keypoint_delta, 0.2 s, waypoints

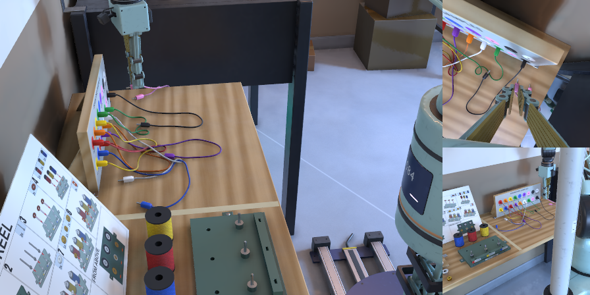R -262 672 1374, 0 100 1, -40 -1 92, 11. Base. Camera 766, -1 56 83, 100 2 0

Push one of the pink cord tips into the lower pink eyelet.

R485498470492499509507499492 B500500500
